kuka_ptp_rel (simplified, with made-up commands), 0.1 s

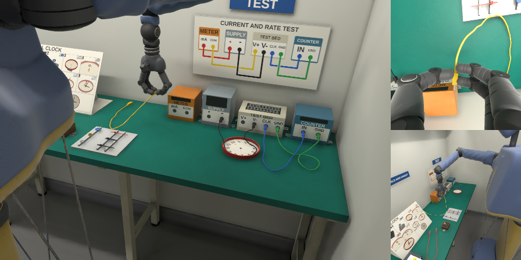R joints 96 39 -111 109 -73 -5 86, 719 -211 152, 5 -4 -100, 29 96 -3, 4, tips 0 -15 158, 15 9 159, -15 13 159. Torso joints 804. Base. Camera -487 -603 660, 87 15 -47, 19 -98 4

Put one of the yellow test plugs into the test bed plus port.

PTP_REL {A1 0.48, A2 2.83, A3 -0.73, A4 1.07, A5 0.48, A6 -0.25, A7 -2.74}
GRIP(0.0)
SET_torso({t1 3.0})
